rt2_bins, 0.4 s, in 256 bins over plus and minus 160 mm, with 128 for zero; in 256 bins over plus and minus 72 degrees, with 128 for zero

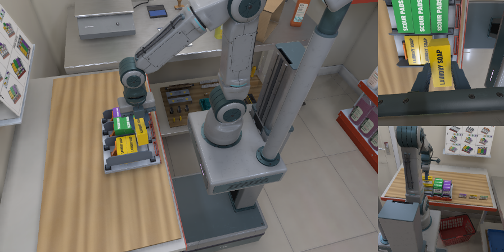R 375 8 188, 0 0 -100, -100 -9 0, 35. Base. Camera 379 640 918, -18 -62 -77, -97 23 4

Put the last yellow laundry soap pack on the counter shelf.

0 126 130 115 128 128 122 196 128 128 128
